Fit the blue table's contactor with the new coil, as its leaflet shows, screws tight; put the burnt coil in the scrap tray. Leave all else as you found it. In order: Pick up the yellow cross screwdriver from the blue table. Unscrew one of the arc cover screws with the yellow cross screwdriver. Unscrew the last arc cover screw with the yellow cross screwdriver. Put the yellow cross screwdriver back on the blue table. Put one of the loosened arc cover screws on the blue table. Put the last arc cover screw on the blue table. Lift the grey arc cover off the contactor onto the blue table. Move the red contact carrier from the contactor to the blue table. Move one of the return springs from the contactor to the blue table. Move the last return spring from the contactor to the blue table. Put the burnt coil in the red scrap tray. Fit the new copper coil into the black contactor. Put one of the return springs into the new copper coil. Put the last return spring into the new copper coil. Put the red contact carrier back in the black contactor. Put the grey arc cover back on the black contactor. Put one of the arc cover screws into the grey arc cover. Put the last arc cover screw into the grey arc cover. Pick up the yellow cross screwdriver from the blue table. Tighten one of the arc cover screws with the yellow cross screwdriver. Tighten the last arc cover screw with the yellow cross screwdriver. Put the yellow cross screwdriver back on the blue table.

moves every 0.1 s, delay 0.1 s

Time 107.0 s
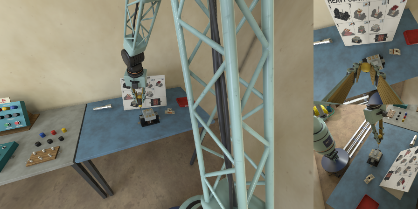C538 R468621421496596527600504501031e510458322 E480538

R501502500501478499500
R500502501501478498500
R500502501501478498500
R500502501501478499500
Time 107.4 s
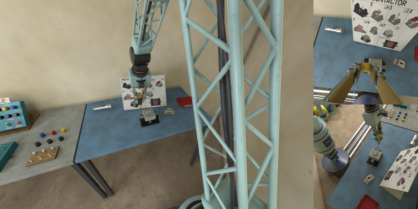C538 R468621421487596524593504535031e514457323 E480538

R501502501501478499500
R500502502501478498500
R500502502501477498500
R501502501501475499500
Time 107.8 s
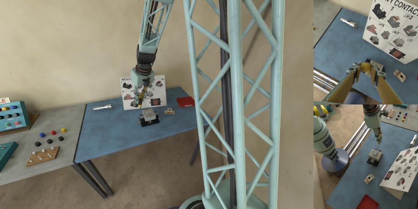C538 R468621421479596518576504565031e517459326 E480538

R501502501502473499500
R500502501502472499500
R499502502502469498500
R499502503502466499500
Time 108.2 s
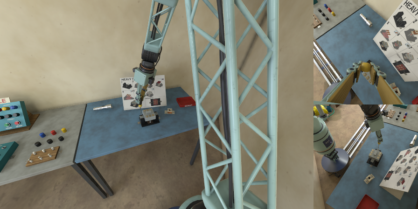C538 R468621421473596508542504591031e518461332 E480538

R499502502502464500500
R498502502503461500500
R497502501503458500500
R497502501503455500500
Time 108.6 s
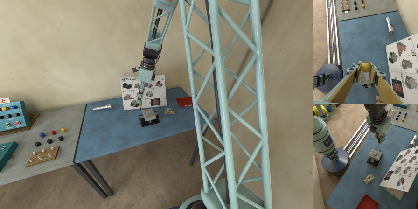C538 R468621422473596491485505599031e517467342 E480538

R497502501503452501500
R497502500503450501500
R498502499503449501500
R498502499502452502500
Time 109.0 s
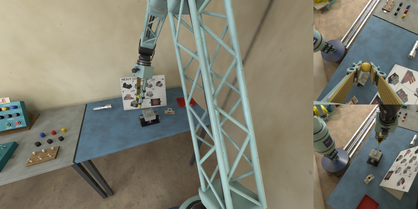C538 R467621422486596475422505562031e509475351 E480538

R500502499502458502500
R501502499501467502500
R502502499501477502500
R501502500501487501500
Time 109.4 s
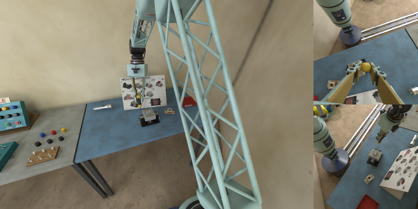C538 R467621421502596472400503506031e504477352 E480538

R501502500
hold
hold
R501499500501507500500
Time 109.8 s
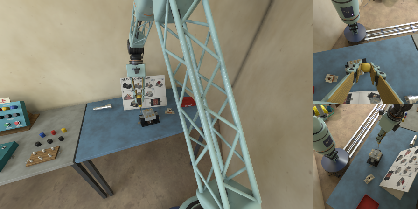C538 R467621421502596472400503502031e504477352 E480538

R502497499500515500500
R503495499500525500500
R502495498500535499500
R501497498500543500500
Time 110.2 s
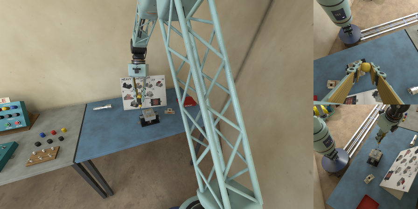C538 R468619421493596473407503538031e508474350 E480538

R500499498500549501500
R500499499500550501500
R499498499501549501500
R499498499501547500500
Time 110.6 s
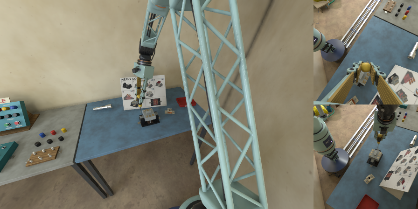C538 R468620420478596483450503587031e516467342 E480538

R499498499501544500500
R499499500500541500500
R499499500500539500500
R499499500500537499500
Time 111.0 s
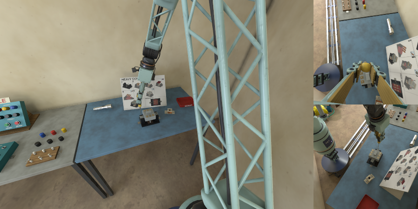C538 R468619420472596503522504597031e518461332 E480538

R499499501501533499500
R499500501501530499500
R500500500500528500500
R499499500500526500500
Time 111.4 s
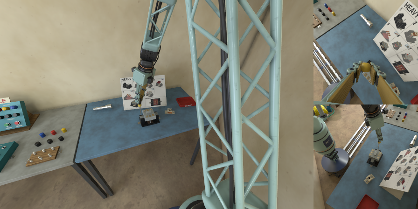C538 R467619420476596515561503579031e517458325 E480538

R500499500500525499500
R500500500500523499500
R500500500500523500500
R500500501500523500500
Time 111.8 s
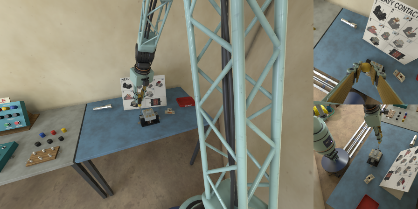C538 R467619420483596522586503551031e515457322 E480538

R499499500500522499500
R499499500500522499500
R500500500500523500500
R500500501500523500500
